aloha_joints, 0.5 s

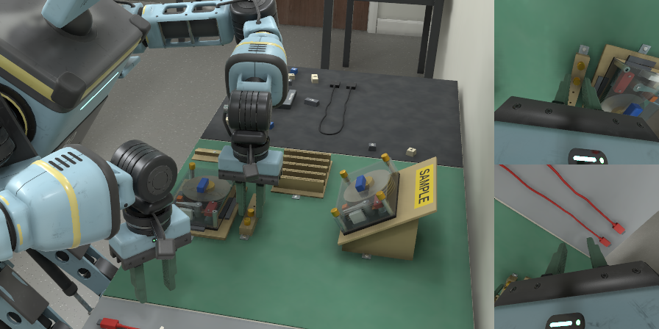R joints 147 72 -111 131 -84 86 98, 390 -318 72, 0 0 -100, -65 -76 0, 39. L joints 131 9 -102 95 -83 78 -5, 470 -19 30, 1 0 -100, -100 -1 -1, 23. Torso joints 321. Base. Camera 715 -1060 765, -20 83 -51, 97 23 0
[2.288, 0.166, -1.785, 1.665, -1.449, 1.369, -0.091, 0.20, 2.560, 1.262, -1.942, 2.294, -1.464, 1.509, 1.712, 0.35, 0.321, 0.000, 0.000, 0.000]

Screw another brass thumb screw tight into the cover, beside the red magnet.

[2.294, 0.167, -1.779, 1.665, -1.442, 1.376, -0.101, 0.00, 2.560, 1.262, -1.942, 2.295, -1.464, 1.509, 1.713, 0.35, 0.321, 0.000, 0.000, 0.000]
